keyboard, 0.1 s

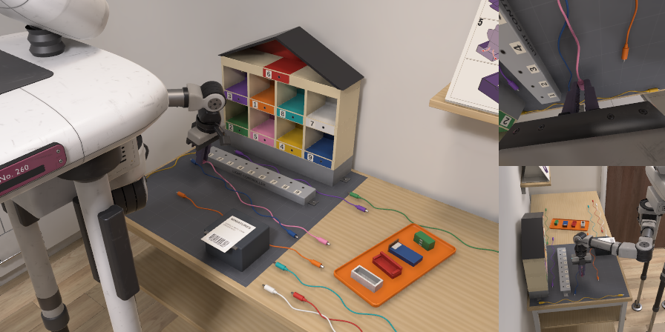R -154 789 1295, -20 97 15, -62 -1 -78, 11. Base. Camera 865, -1 53 85, 100 2 0

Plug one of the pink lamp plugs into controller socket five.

> d5 r4 s3 k2 q1 l3 x11
